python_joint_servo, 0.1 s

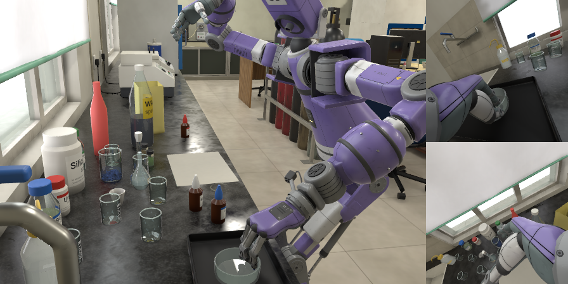R joints 132 45 -51 118 -93 92 -53, 459 -52 1266, 17 80 -57, 86 -41 -32, 96, tips 15 -12 123, 21 106 124, 4 106 125, -13 107 122. L joints 111 107 -118 105 -12 -13 117, 400 551 826, 36 -5 -93, -84 -44 -30, 0, tips 18 -40 124, 21 -54 126, 5 -48 122, -13 -50 122. Torso joints 387. Camera 591 1204 1302, -16 -93 -32, -99 16 2
right.servo_j([2.312, 0.788, -0.887, 2.067, -1.630, 1.603, -0.927])
right.gripper.move(0.096)
right.move_thumb(0.015, -0.012, 0.123)
right.move_index(0.021, 0.106, 0.124)
right.move_middle(0.004, 0.106, 0.125)
right.move_ring(-0.013, 0.107, 0.122)
left.servo_j([1.934, 1.871, -2.063, 1.831, -0.212, -0.218, 2.049])
left.gripper.move(0.000)
left.move_thumb(0.018, -0.040, 0.124)
left.move_index(0.021, -0.054, 0.126)
left.move_middle(0.005, -0.048, 0.122)
left.move_ring(-0.013, -0.050, 0.122)
torso.move(0.387)

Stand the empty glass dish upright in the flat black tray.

left.servo_j([1.936, 1.872, -2.065, 1.830, -0.213, -0.217, 2.051])
left.move_thumb(0.018, -0.062, 0.112)
left.move_index(0.020, -0.039, 0.119)
left.move_middle(0.005, -0.050, 0.122)
left.move_ring(-0.013, -0.051, 0.121)
